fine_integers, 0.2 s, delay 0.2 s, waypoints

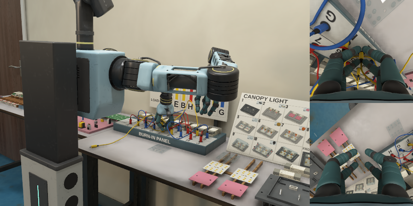R 362 -348 234, -17 12 -98, 57 82 0, 16, tips 19 -16 131, 19 16 131, -19 16 131, -19 -16 131. L 491 -75 79, 15 15 -98, -71 71 0, 1, tips 19 9 130, 19 -8 130, -19 -11 131, -19 10 130. Base. Camera -656 -821 504, 80 56 -22, 58 -81 3
36178,-34841,23417,-8819,-28064,-918,1582,1856,-1638,13122,1857,1564,13131,-1857,1618,13141,-1857,-1570,13115,49138,-7455,7932,-11213,27161,1164,69,1855,892,12998,1857,-797,13014,-1857,-1053,13062,-1857,1030,13039,0,0,0

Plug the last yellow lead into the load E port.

36139,-34818,23441,-8819,-28065,-923,1595,1856,-1647,13159,1857,1603,13123,-1857,1559,13134,-1857,-1618,13107,49134,-7449,7871,-11321,27241,1160,1616,1854,1640,13115,1857,-1633,13126,-1857,-1853,13062,-1857,1773,13069,-1,13,0
